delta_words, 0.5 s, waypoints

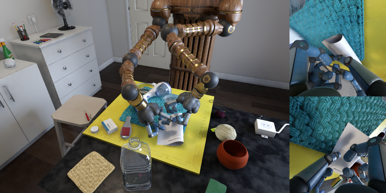R 78 685 691, 58 82 -4, 74 -54 -39, 12, tips 0 2 177, 34 0 132, 0 34 132, -34 0 132. L 140 650 722, -57 82 -5, 81 58 7, 15, tips 0 1 178, 34 0 132, 0 -34 132, -34 0 132. Camera 1468, -1 57 82, 100 3 0

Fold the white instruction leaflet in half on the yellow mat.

R down 2 tipaway 0 open 5t500495502i500500500m500500500r500500500 L right 61 up 17 away 21 cw 3 close 1t500499501i500500501m500500500r500500500
